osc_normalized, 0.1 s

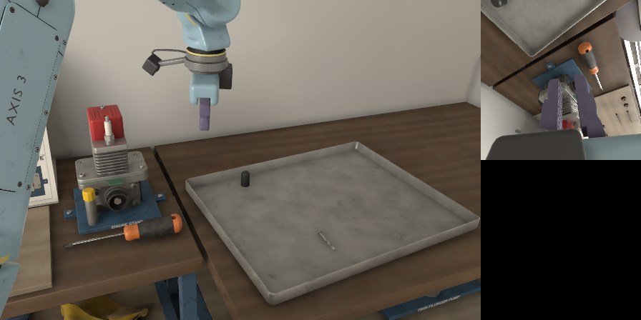R 475 -351 203, 1 3 -100, -95 32 0, 15. Base. Camera -201 -146 507, 81 -33 -48, -36 -93 3

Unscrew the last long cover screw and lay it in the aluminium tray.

[0.078, 0.099, 0.035, -0.004, 0.008, -0.256, 0.59, 0.000, 0.000, 0.000]
